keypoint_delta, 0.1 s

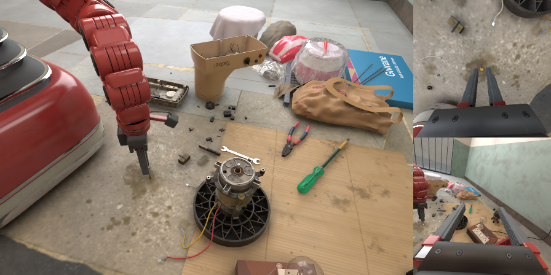R -111 183 0, 76 7 65, 65 -21 -73, 80. L -148 510 408, 0 100 0, 20 0 -98, 18. Camera 572, 2 70 71, 100 -2 0

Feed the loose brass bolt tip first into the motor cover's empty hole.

R500500500500500500500500500 L500500501496500517503500482
